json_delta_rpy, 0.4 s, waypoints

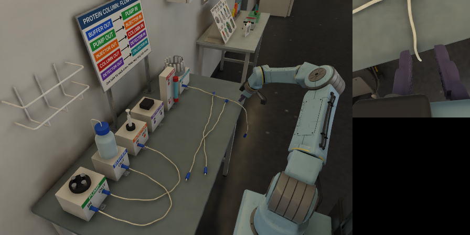R 311 -612 53, 39 -15 -91, -8 -99 13, 27. Base. Camera 192 491 821, 31 -70 -64, -92 -39 -2

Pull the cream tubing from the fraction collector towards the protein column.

{"arm": {"position": {"x": 14.8, "y": -6.3, "z": -32.4}, "rotation": {"roll": 0.0, "pitch": 0.0, "yaw": -0.3}, "grip": 0.25}}
